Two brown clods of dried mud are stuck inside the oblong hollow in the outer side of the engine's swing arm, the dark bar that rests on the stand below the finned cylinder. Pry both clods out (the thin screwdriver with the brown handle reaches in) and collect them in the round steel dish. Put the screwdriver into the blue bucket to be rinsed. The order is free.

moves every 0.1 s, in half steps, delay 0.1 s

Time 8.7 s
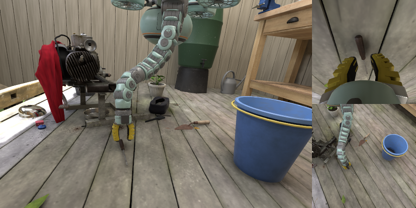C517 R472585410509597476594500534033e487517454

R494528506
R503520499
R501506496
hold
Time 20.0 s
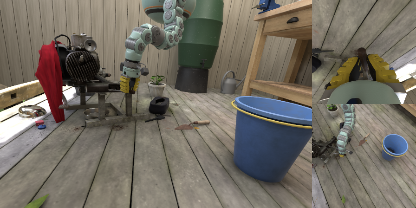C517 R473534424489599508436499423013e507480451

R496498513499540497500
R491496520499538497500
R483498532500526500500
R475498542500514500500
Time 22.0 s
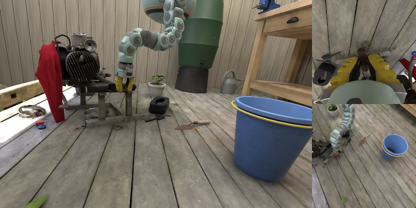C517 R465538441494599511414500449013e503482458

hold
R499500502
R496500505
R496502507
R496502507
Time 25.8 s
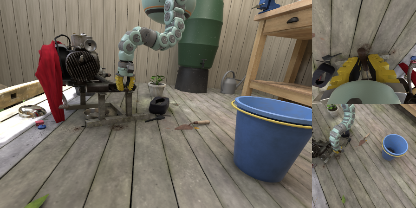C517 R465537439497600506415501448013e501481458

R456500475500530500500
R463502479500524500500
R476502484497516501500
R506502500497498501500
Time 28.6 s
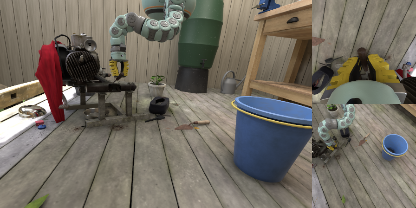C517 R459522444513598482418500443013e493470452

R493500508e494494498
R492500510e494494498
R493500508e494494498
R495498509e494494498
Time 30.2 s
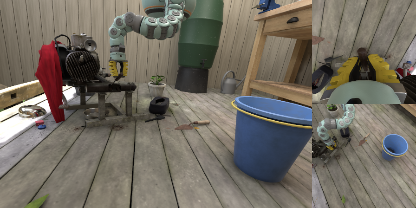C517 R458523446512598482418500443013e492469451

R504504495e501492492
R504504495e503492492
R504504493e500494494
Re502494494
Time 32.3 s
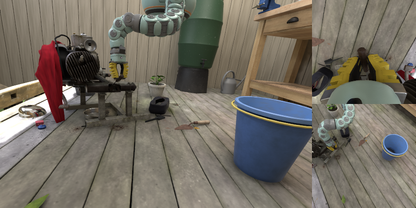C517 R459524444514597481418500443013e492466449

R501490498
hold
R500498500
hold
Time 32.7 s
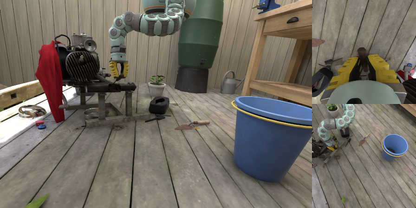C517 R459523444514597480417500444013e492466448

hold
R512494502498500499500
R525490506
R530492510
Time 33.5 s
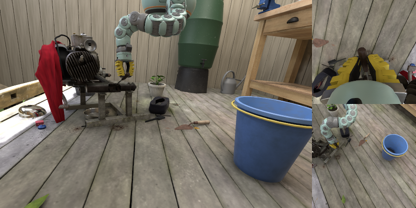C517 R466522447514597479417500444013e497466449

hold
hold
hold
hold
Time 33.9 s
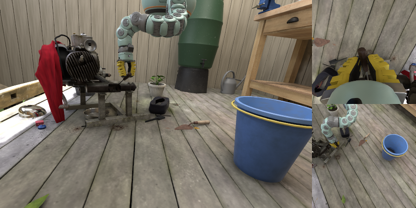C517 R467522448514597479418500443013e499466449

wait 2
R499500502
R496500505
R496500507
R496500507
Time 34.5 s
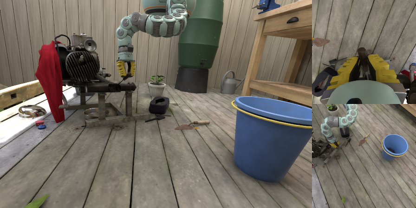C517 R466522449514597479417500444013e498466449

R496502507
R495502509
R495500509e492494499
R495500509e491490497
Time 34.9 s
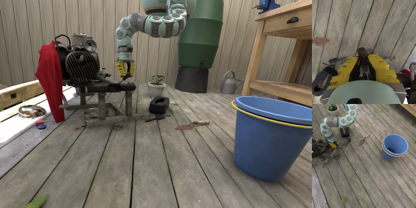C517 R466522450515597479418500443013e497467450

R496500507e491490497
R497500508e492494499
R497500509500500500500
R499500502
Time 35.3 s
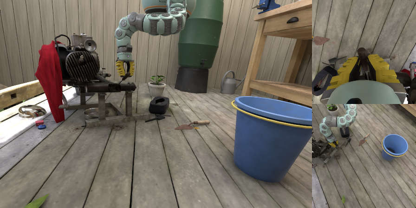C517 R465522451515597478418500443013e496465450

hold
hold
hold
hold
hold
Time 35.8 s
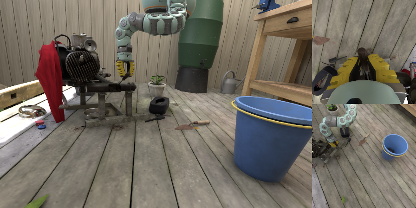C517 R465522451515597479418500443013e496465450

hold
R501504498
R501510496
R504510495
R504506495
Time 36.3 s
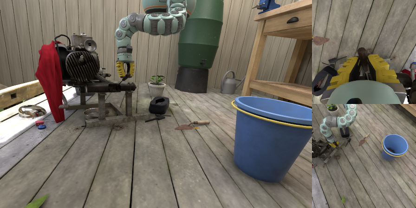C517 R465523451515597479418500443013e496465449

R504504495
R504504493
R505502491
R505502491
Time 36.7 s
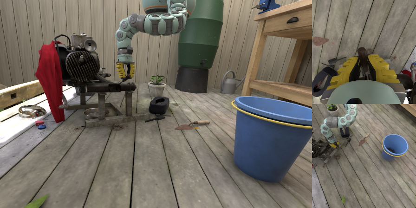C517 R466524450514597479418500443013e497465449

R504504493498500499500
R504504495
R503496497
R501490498
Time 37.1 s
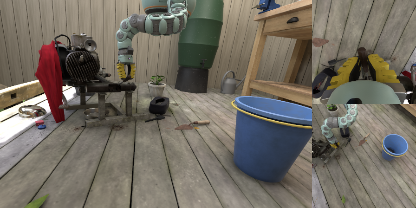C517 R467525448514597479418500443013e498465449

R501490498
hold
hold
R499500502
hold
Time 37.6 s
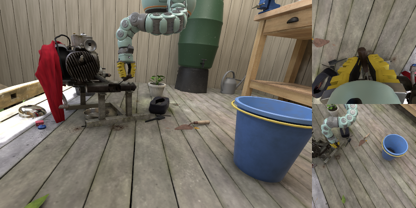C517 R467523448515597478418500443013e498464448

hold
R495500490502498501500
R494504481504494501500
R498516480508490507500
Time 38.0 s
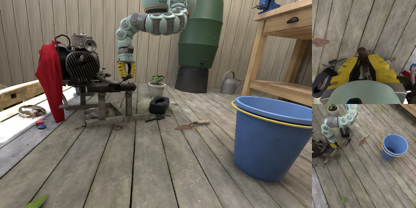C517 R467523448515597479418500443013e498464448

R507532485511490510500e530524497
R515542494515490513500
R517544499515492513500
R518534504513492511500
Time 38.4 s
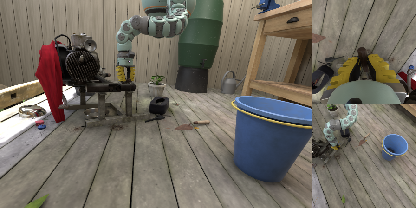C517 R467529445510599487422500438013e502468447

R515522505508492507500
R515510507504490506500
R514504509501490503500
R517500512502492501500
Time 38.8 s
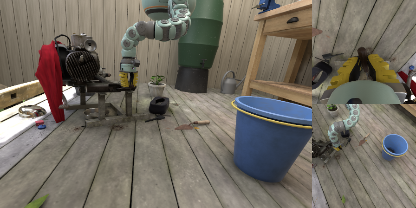C517 R470534446505600494426500433013e507470447

R516500514501492498500
R515500513500492500500
R513500511500494500500
R512500508
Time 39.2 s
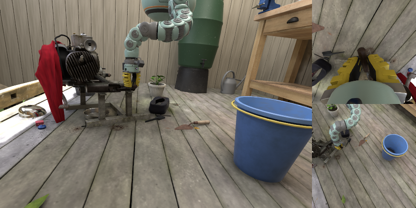C517 R473534448505600494430499428013e510471448

hold
hold
hold
R505502504
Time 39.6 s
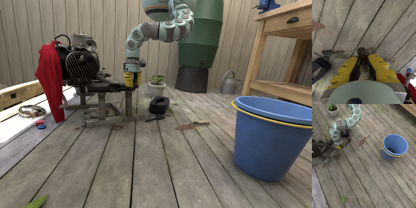C517 R474534449505600494432499427012e512471449

R504504506503504499500
R506506506
R506506508504506501500
hold
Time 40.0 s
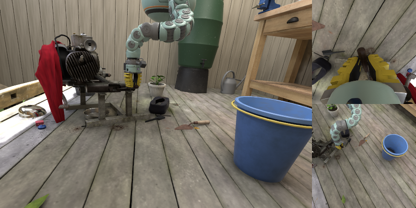C517 R475534449505600495432499427013e512471449

hold
hold
R499502497
R494502492503506499500
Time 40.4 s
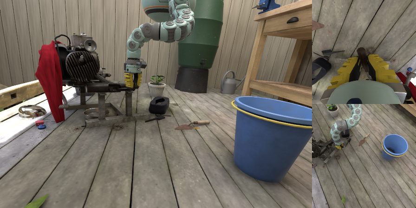C517 R475534449503600495431499428012e513471449

R491502482502508501500
R492502474503508503500
R499502466503508503500
R509502461503510505500
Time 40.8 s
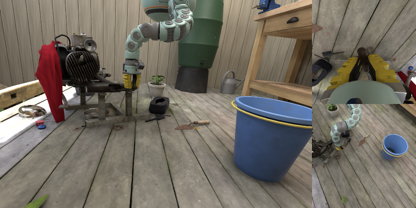C517 R473535446503600498428500431013e511471447

R511502468495512515500e536498499
R508504482487514525500e554506516
R504504495481514532500e560510528
R504506499481512532500
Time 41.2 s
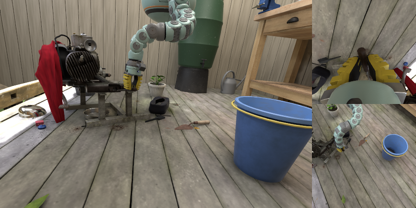C517 R474536440491599493423488438013e517470447

R500504500480512534500e558506528
R499504496479512533500
R499504496478512535500
R501504498480512534500
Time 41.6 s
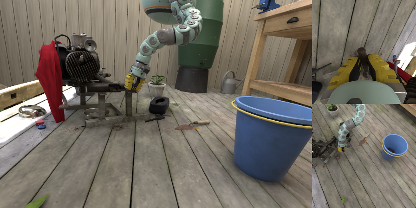C517 R474536439469593481423463448013e528472452

R503504499480512534500
R503504499480512534500
R501504498478512535500
R498502499478512535500
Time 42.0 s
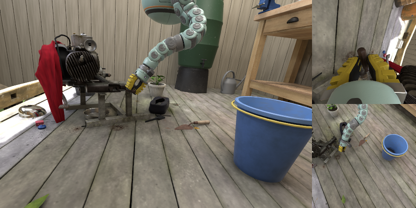C517 R475537439447580473430441460013e538475458

R502504501479512533500
R502504501481512532500
R502504501480512534500
R502504501480512534500
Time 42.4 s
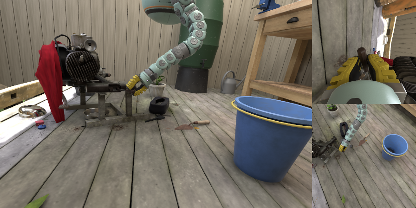C517 R475538438429562467443422475013e544481467

R502506501479510533500
R499504502481510532500
R499502510486508523500
R497500514492506512500
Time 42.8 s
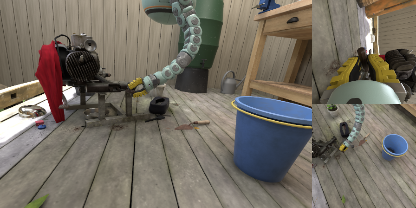C517 R475539438415540466461408491013e543487474

R497500509496502505500
R499502504499500502500
hold
hold
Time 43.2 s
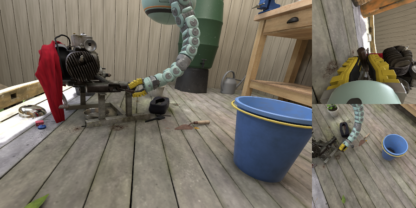C517 R474539440413536466464407494013e542489476

hold
hold
hold
R503502499
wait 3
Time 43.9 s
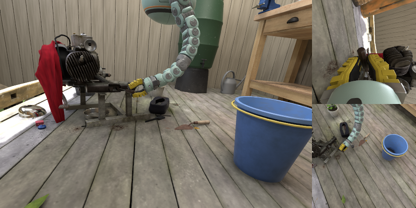C517 R475539440413536466464407493013e542489475

R501498498
R499498496500504500500
R498498493499508497500
R498498493499508497500
R501496496
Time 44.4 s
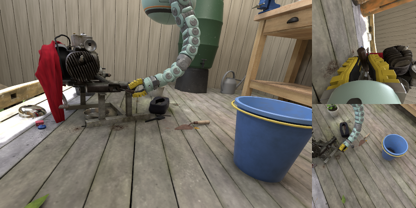C517 R475539439412536468463407494013e542489474

R504498501500502500500
R504500508
R501502509
R497502508
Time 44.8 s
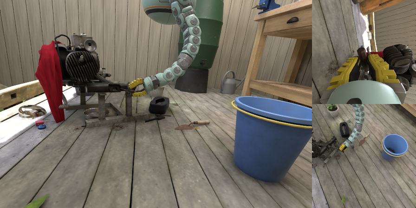C517 R475539439412537470463407496013e543488473

R496500507
R494500506
R495500509
R495502509
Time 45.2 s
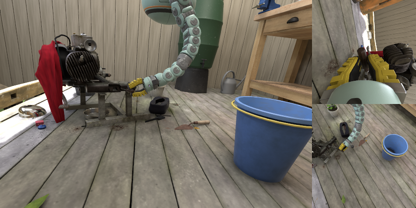C517 R474539441412537470463407496013e543489474

R494502511
R491502514
R491502516
R496502507
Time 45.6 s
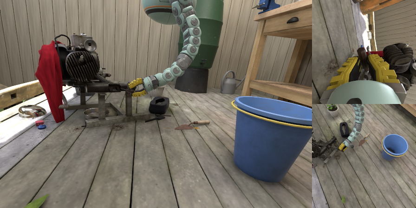C517 R474539441412537469463407496013e542489475

hold
hold
R496500507
hold
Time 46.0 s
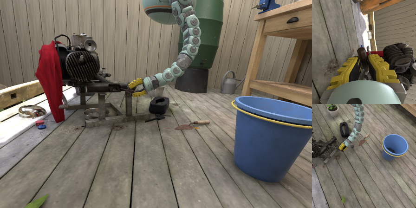C517 R474539441412537470463407495013e542489475

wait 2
R495500503
R496500501
R495500503
R494502506
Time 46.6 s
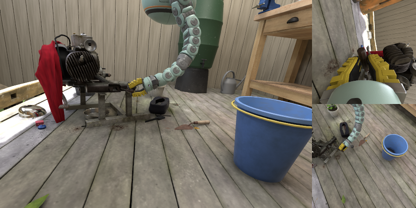C517 R474539441412537470463407496013e542489474

R491502509
R489502513
R488502517
R487502521
